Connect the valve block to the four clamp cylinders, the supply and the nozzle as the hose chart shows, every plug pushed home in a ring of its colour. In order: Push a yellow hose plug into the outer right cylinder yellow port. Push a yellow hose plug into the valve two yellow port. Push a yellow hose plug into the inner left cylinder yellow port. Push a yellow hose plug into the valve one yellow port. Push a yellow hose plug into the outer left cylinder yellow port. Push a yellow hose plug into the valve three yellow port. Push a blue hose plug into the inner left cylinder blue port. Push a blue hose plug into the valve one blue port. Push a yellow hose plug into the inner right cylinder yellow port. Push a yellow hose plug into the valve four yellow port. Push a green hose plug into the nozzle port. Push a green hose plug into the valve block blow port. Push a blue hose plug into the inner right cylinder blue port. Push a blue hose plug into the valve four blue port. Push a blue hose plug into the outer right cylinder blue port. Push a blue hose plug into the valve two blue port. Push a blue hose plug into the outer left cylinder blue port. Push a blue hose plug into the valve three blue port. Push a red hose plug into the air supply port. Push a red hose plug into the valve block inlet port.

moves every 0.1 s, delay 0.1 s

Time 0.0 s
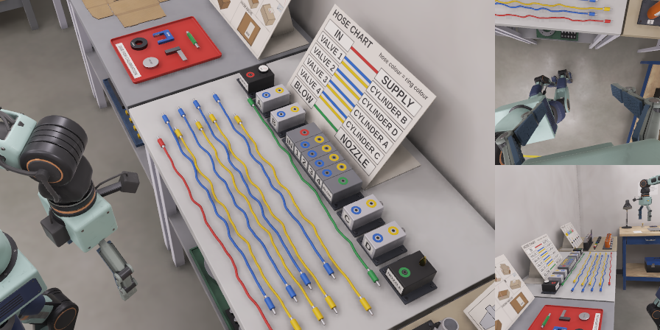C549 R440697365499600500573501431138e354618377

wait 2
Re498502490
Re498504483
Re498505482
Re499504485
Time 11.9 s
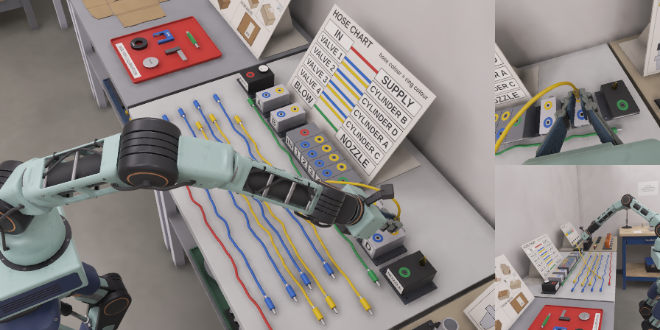C549 R580754427564570533546500411012e463657390

hold
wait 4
R502504503500500501500
R503507506500500502500
R502508504
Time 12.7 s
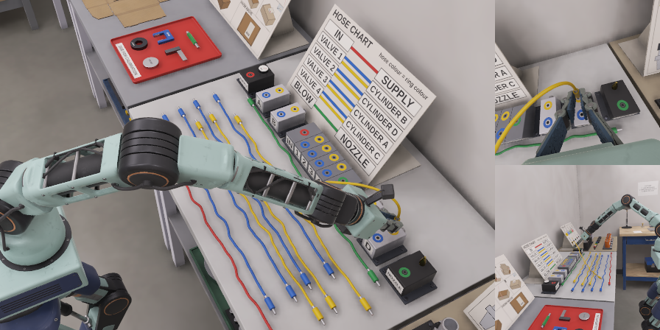C549 R580755427563570533546500411012e464657391

R501507501
R500506499
R500505500
R499505500
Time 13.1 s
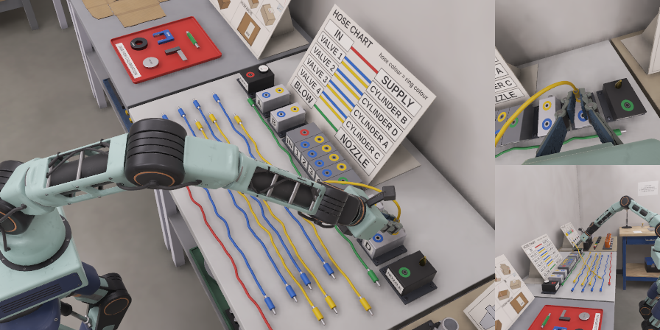C549 R581758428562571533546501411012e465659392

R499506500
R499507500
R499507500
R499507500
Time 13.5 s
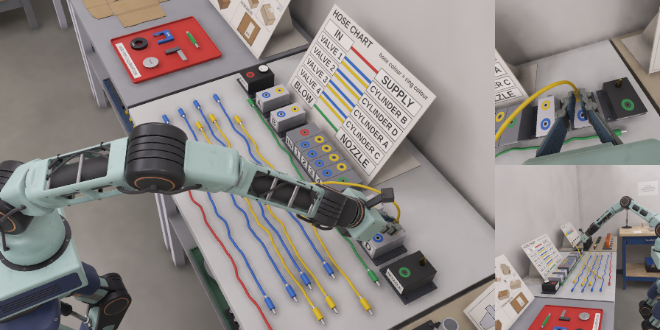C549 R581759428563570533545500411012e466660391

hold
hold
hold
R499509500499500502500
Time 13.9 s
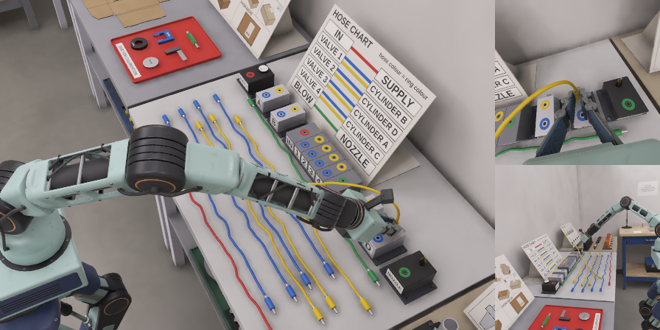C549 R581760428563570533546500411012e466660390

R499513500498500504500
R499515500e505504516
R498517500e505505510
R498518499e503506500
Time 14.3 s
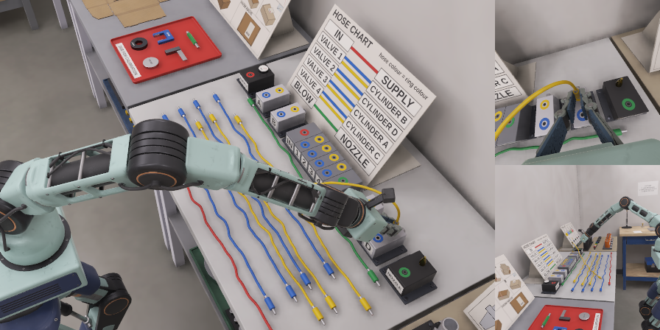C549 R581760428562572532546500411012e466661394

R498516499500500501500e503507493
R498507499
R499502500500500501500
R500499500
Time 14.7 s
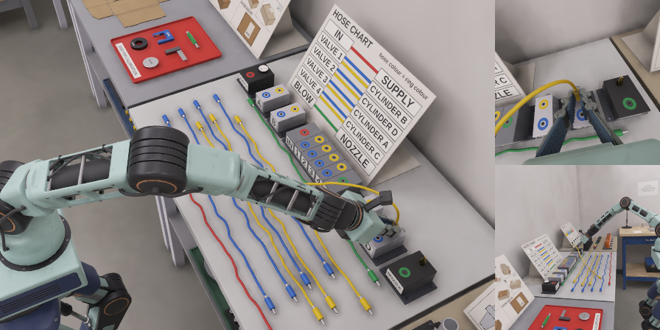C549 R581761428563570532545500411012e466661391

R500498500
hold
hold
R500498500501500500512
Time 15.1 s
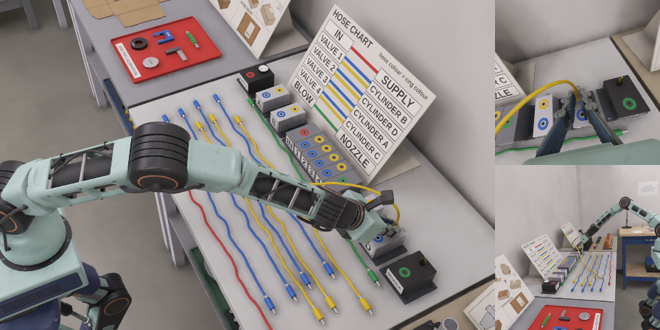C549 R581761428563571532545500411012e466661392

hold
R500499500500500500500
hold
R495498498
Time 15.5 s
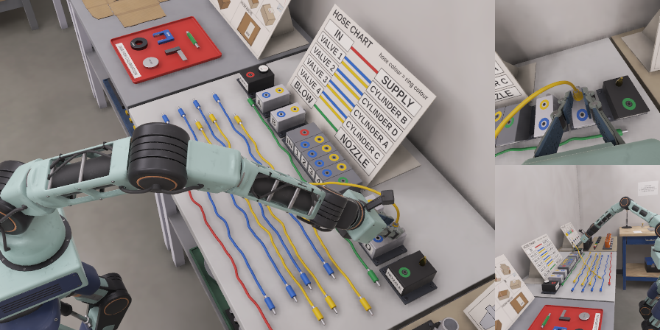C549 R581761428563571532546500411024e466661392

R486495492500500501500
R476490487500501503500
R467488483500502505500
R462487482501504507500
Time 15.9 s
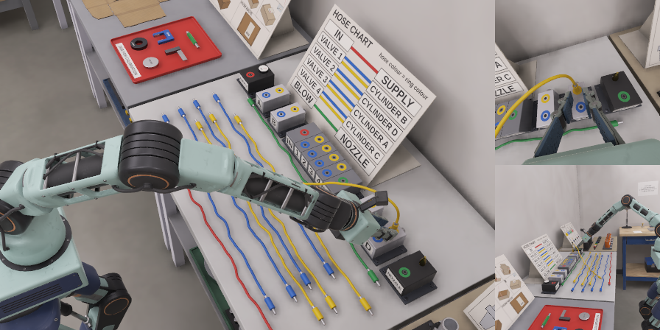C549 R575759425562572532545501411024e462656389

R459487481501505510500
R460489488500505512500
R464492500500506514500
R467494512501507516500
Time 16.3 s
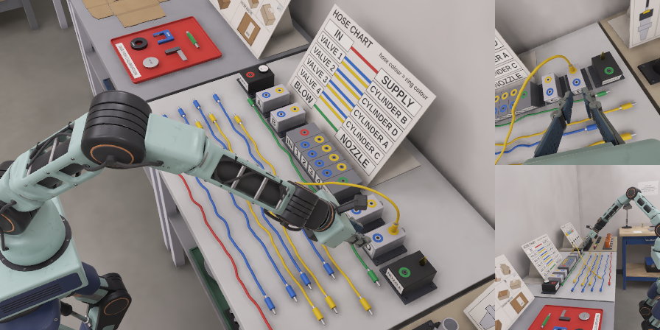C549 R556752418553580528537508407024e450640396

R469496523501508517500
R471498530501508518500
R472499532500508518500
R472498530500508518500
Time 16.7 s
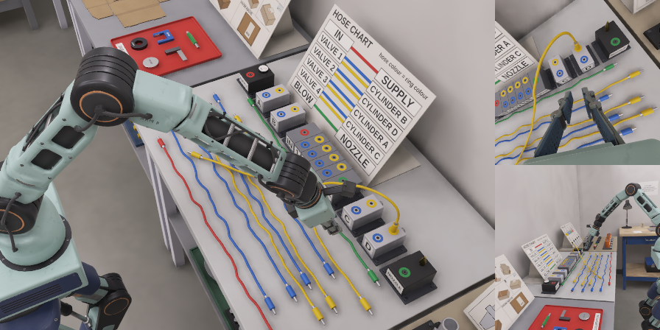C549 R544751426537590525525517405024e447637408

R471498531500508518500
R472499531500508517500
R472500531501509517500
R472501530501509517500
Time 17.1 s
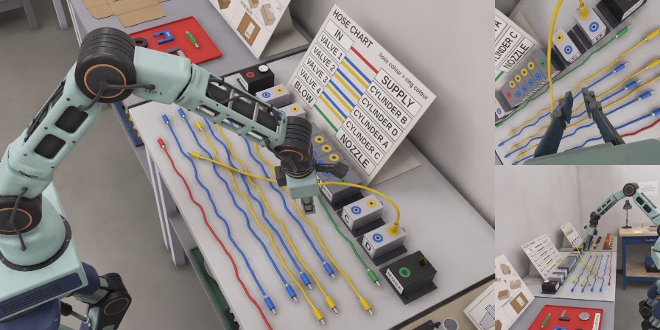C549 R531750441513597522506521402024e446637422

R472502530501508518500
R471504531501508518500
R471506531501508517500
R470509531501508517500
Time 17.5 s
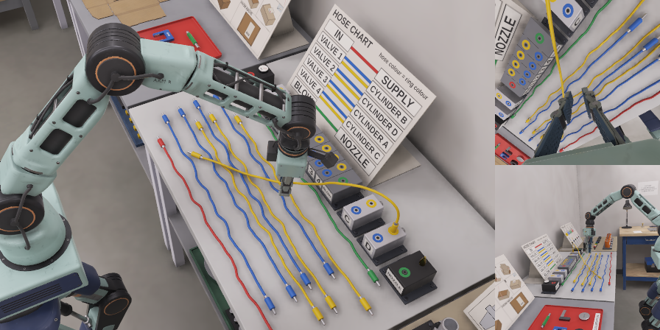C549 R518751454491597522487521403024e448641428

R469510531502508517500
R469510531502508517500
R468511532501508517500e509515515
R469511531501508517500e508516515
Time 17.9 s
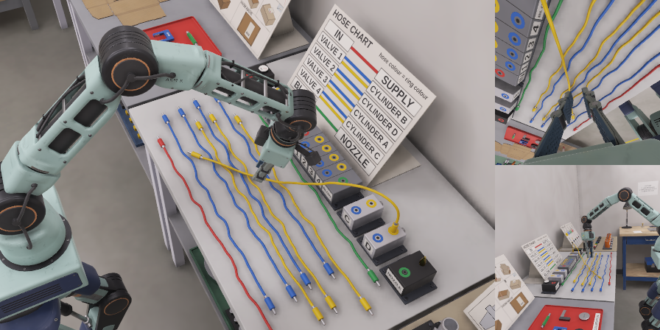C549 R504755467469592526470517406024e452647434

R468512531502508517500
R469512530502508517500
R470512529501507516500
R472514526501507514500
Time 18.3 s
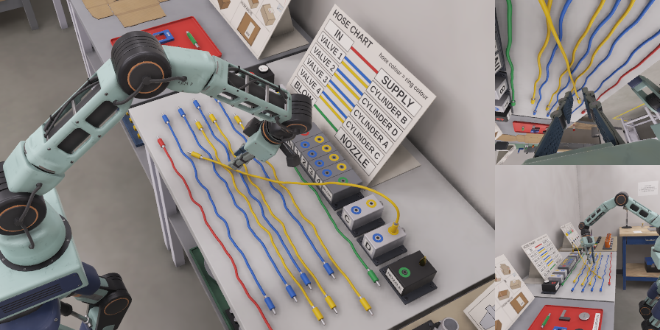C549 R491760481451581532456508411024e456654439

R475517521501506512500
R481516514501505509500
R488512508501503506500
R494507504501502503500
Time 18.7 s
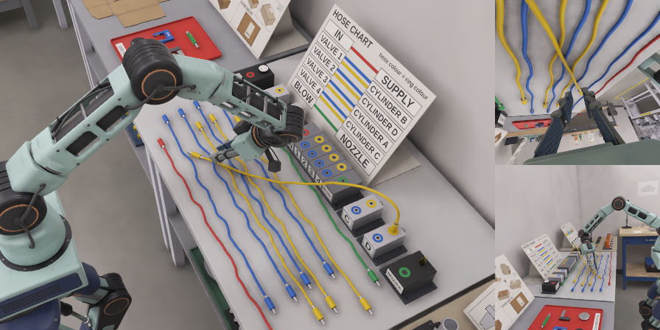C549 R481767489441572537448501415024e459660441

R498503501500501501500
hold
hold
hold
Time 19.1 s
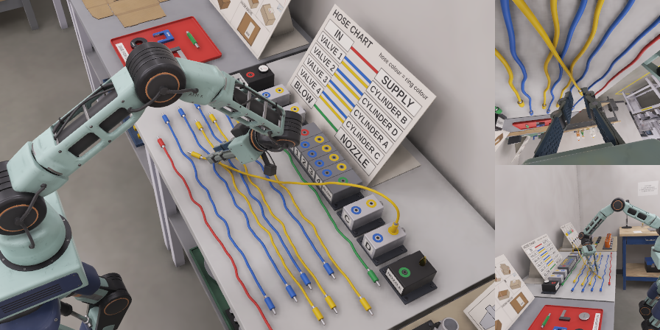C549 R480768489440571537447500415024e459660441

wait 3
R488503505500497500490
R478507510501494500500
R480510510500495500500
R489511505
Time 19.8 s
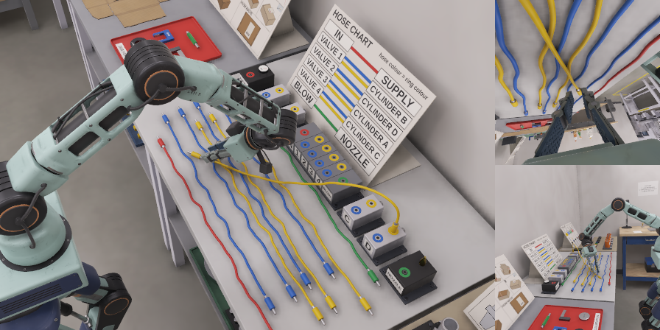C549 R475769491439571535451500413016e458660443

R495511502500499501500
R498509501501499501508
R500505500500500500500
hold
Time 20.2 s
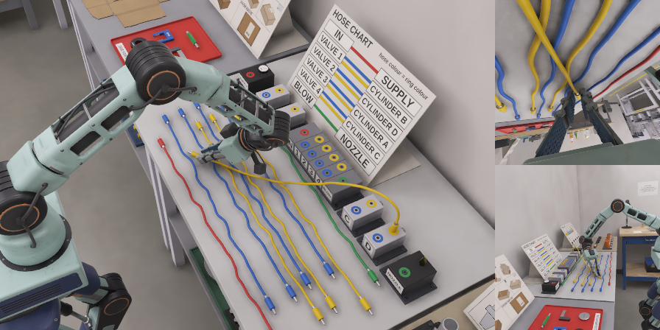C549 R472774493437570534453500412015e459662445

R500503501
hold
R497503502
R493503503
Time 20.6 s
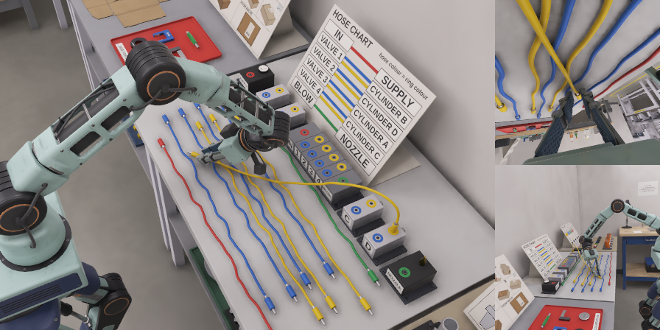C549 R472773493437570534453500412021e459662444

R489503506
R489502507
R492503505
R496505502500500500478
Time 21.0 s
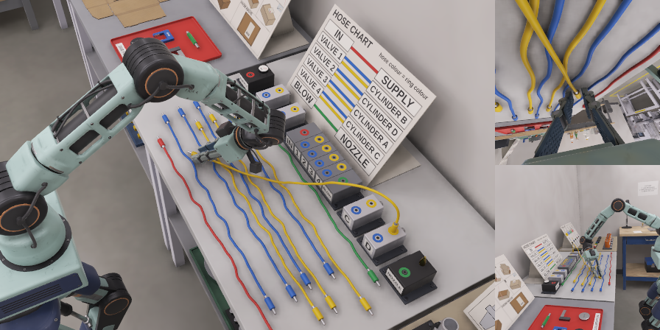C549 R469774494437570534453500412022e457661445

hold
hold
hold
hold
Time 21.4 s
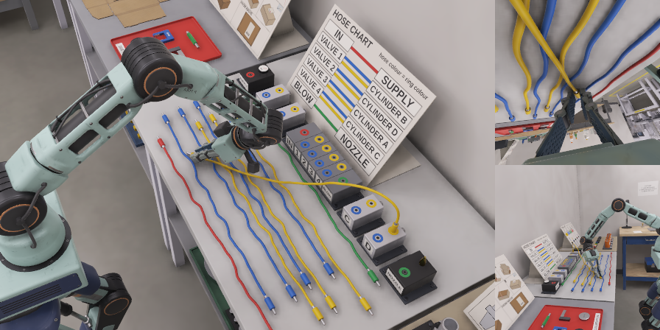C549 R468774494437570533453499412012e457661446

hold
hold
hold
R501491503501498494500
R503478503501495489500
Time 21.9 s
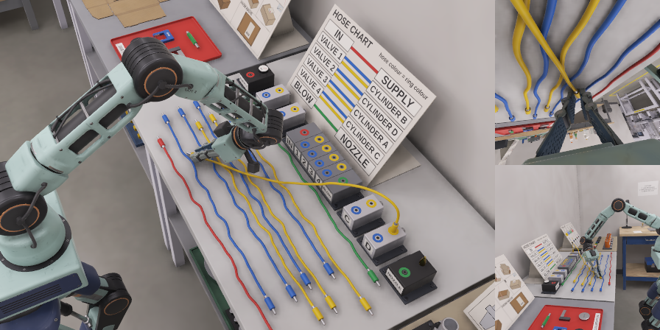C549 R468774494437571533453500412012e457661446

R507470499500493485500
R512472497499493483500
R517478496499492483500
R519483495499492483500
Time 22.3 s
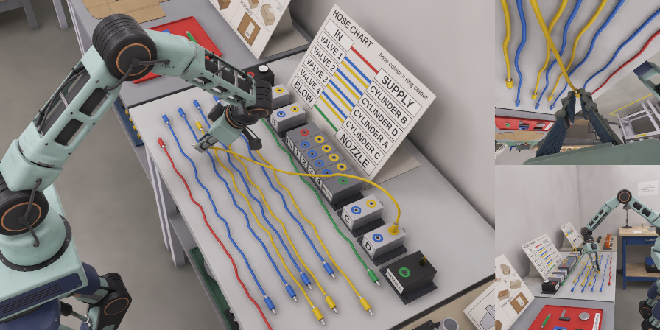C549 R471762494452583528464510407012e447648444

R520485494500492483500
R519485495500492482500
R520485495500492482500
R519486494499492482500
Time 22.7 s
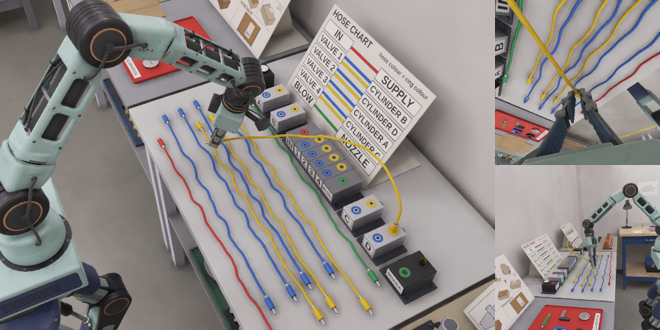C549 R480756492473593523479518404012e438639442

R519486494499493483500
R519486495500493483500
R520488493500492482500
R522491493499492482500
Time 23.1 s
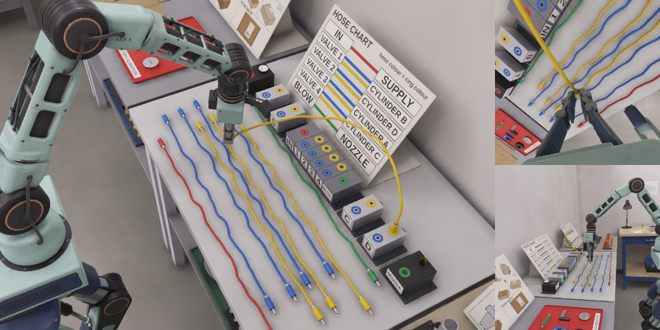C549 R490750489499598521498521402012e428631438

R525494492499492482500
R527497491500492483500
R527499490500493483500
R528499490500493482500
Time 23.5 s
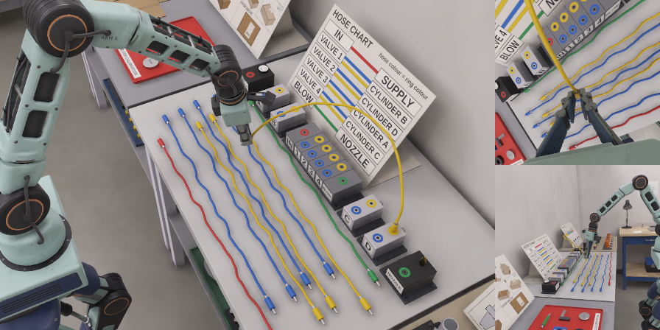C549 R501748485521595522515520403012e425628436

R529499490499492482500
R529500490500492483500
R529501491500493483500
R530502491500493483500
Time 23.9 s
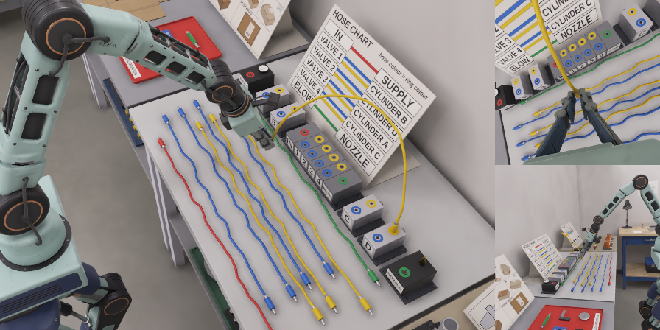C549 R513748482540588526529514405012e426628433

R531503497500493484500
R533504504500495487500
R535505512500496490500
R536507518500496492500
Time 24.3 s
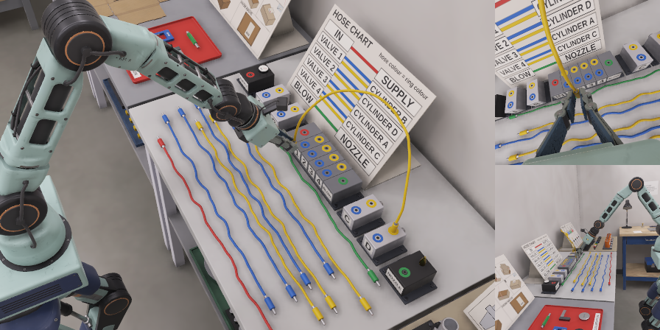C549 R526750482555578530540507409012e433631431

R537507518500497492500
R535507518500497493500
R529507516500498495500
R524507512501499496500
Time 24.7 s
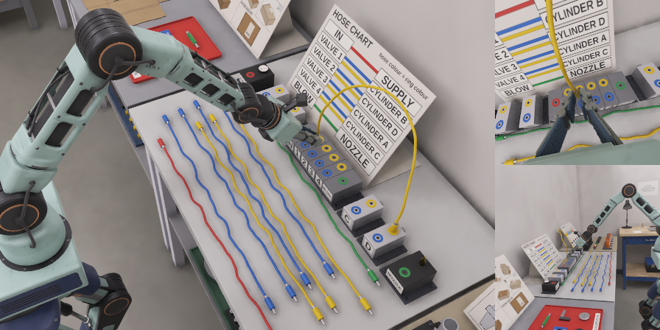C549 R542753489561572532545502411012e443639436

R515506508
R508504504
R503501502
hold
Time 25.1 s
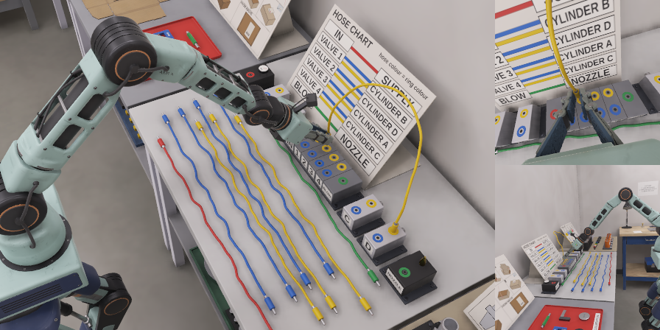C549 R548755493563570533546501411012e448645438

hold
hold
hold
hold
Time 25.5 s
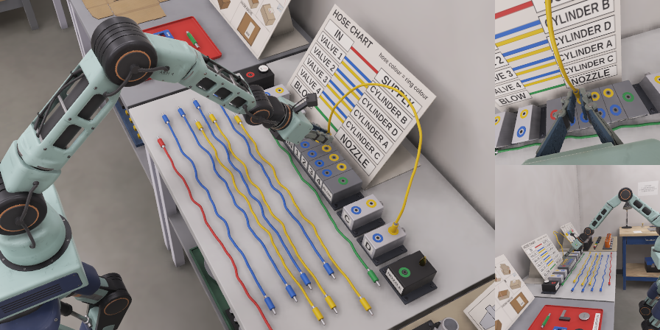C549 R548755493563570533546501411012e448645438

hold
hold
hold
R500502499499500500500
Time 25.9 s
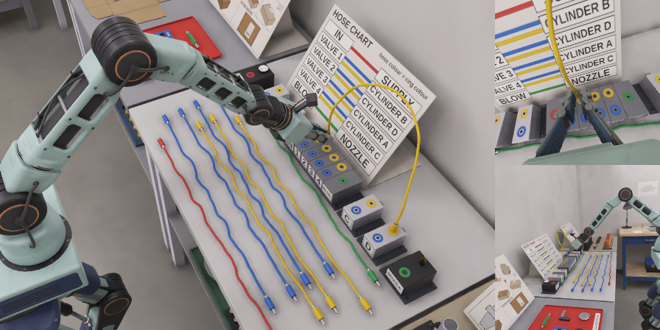C549 R548755493563570533546501411012e448645438

R500505497499500501500
R500506498
R500505498
R499504500
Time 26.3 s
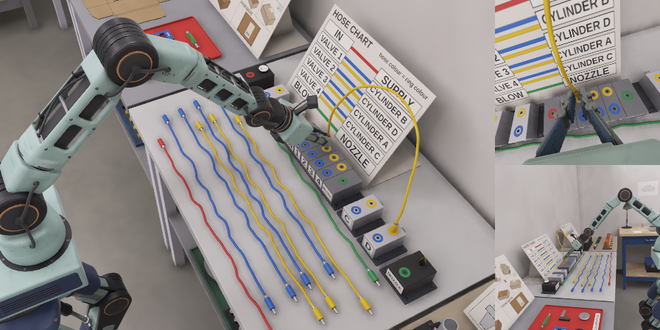C549 R548757492562571533546501411012e449646438

R499504500
R500505500
R499506500
R499506499
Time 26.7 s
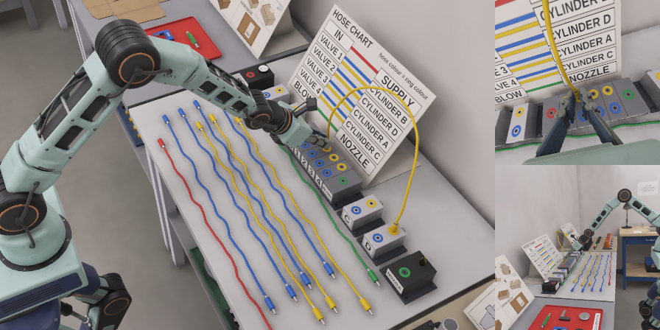C549 R548758492563570533546501411012e449646438

R499507500
R499507500
hold
hold
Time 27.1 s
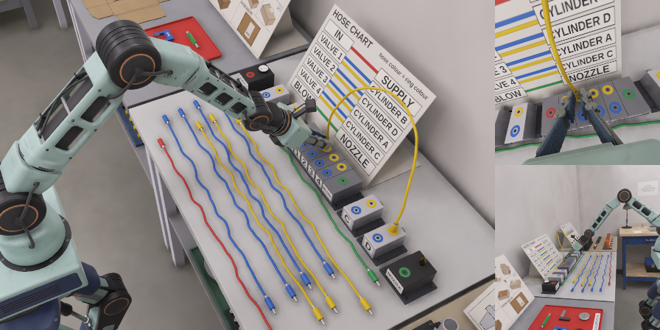C549 R548759492563570533546501411012e450647439

hold
R499509500499499502500
R498513499498499503500
R498516499498500504500
R498517499
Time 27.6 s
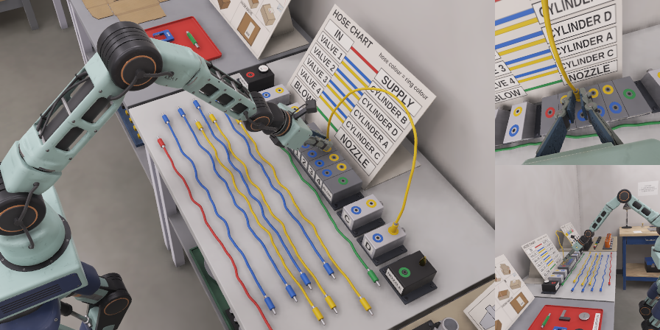C549 R548760492563570533546501411012e450648438

R497517499499500503500
R497515499500500501500
R498507499
R499502500499500502500
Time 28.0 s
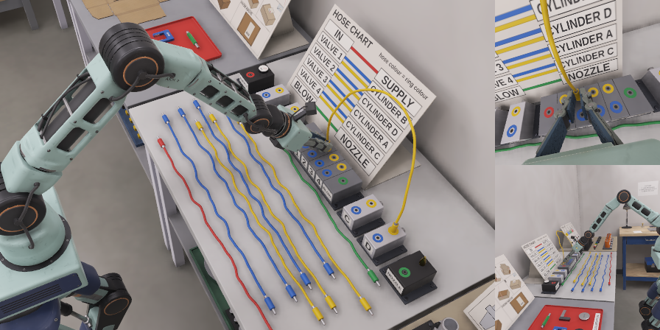C549 R548761492563570533546501411012e451648438

R500499500
R500498500
R500498500500500500500
hold
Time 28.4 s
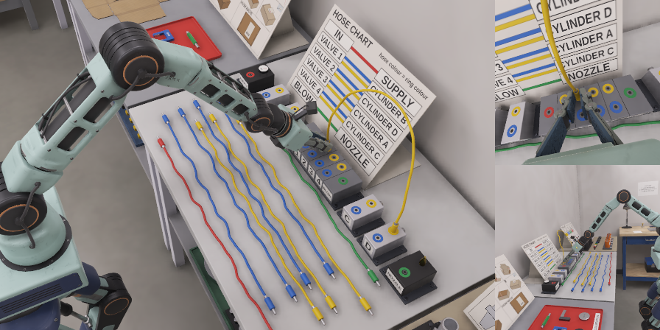C549 R548761492562571533546501411012e451648439

hold
R500498500500500500512
hold
R499499500
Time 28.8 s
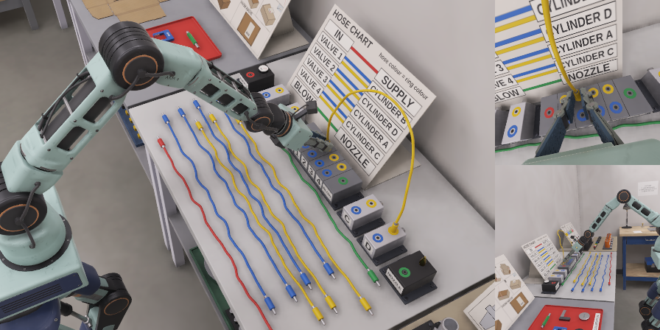C549 R548760492563571533546501411020e450648439

hold
R498500499
R490497495
R480492490501501501500
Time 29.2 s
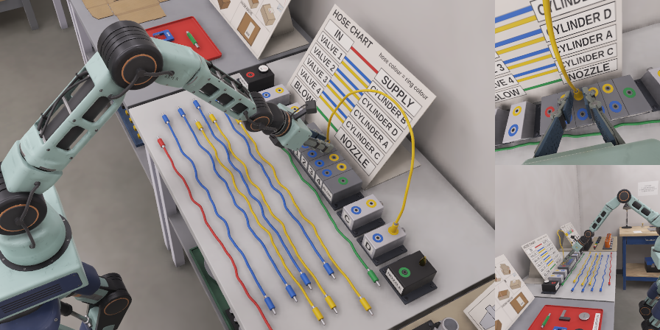C549 R547760491562571533546501411024e450647439

R470488485502503504500
R464487481502505507500
R460487479503507510500
R460488481503508512500
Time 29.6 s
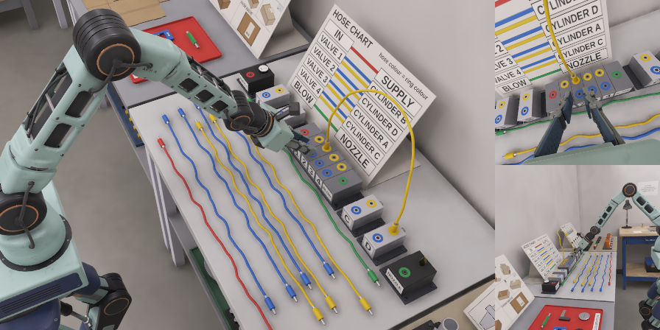C549 R533755484559574532541506409024e443638434

R467491488504509513500
R474494497504510514500
R481497503504510515500
R484498509505511516500
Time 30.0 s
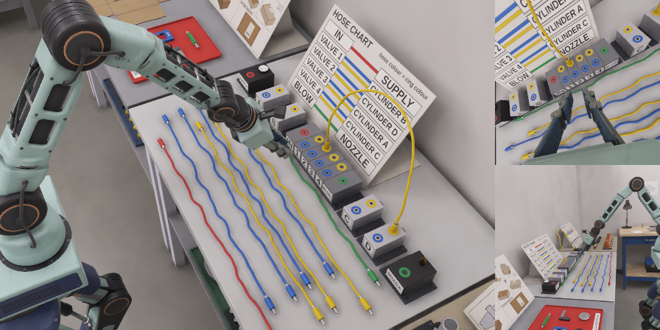C549 R519751481547584528523520405024e431630431

R487499510505511516500
R487499510505511516500
R487499509505511515500
R487499510505511515500
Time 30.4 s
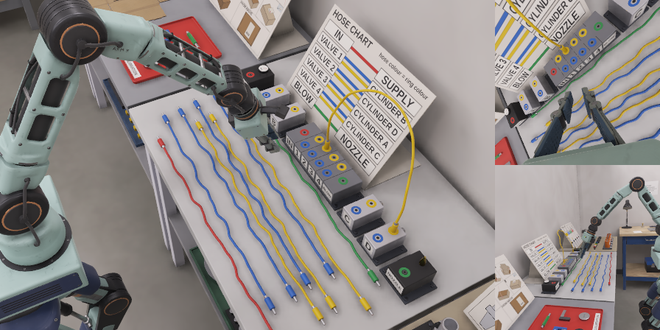C549 R513750485531591528500530405024e430631435

R487500509505511515500
R487500509505511516500
R487500509505510516500
R488501509505511515500
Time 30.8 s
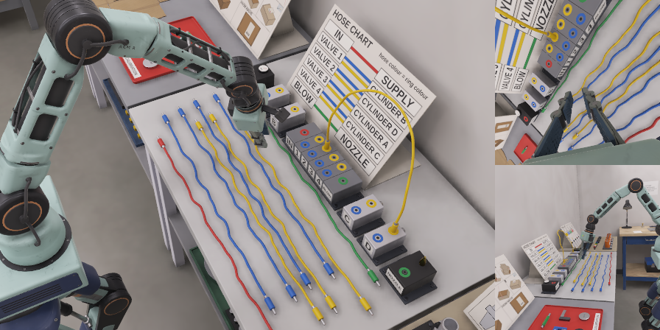C549 R508750488516594531479533408024e432632436

R490503510505511515500e509508507
R493504513505511515500e513511508
R496508515505510515500
R499509515505510515500
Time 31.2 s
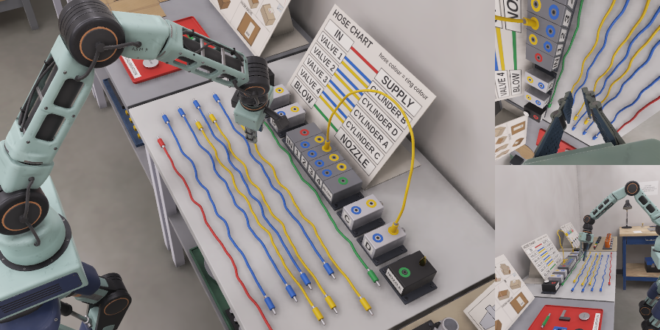C549 R504751493500593536457532416024e436636439

R499509516505511515500
R499509517505511515500
R499509517506511515500
R499509516506511515500
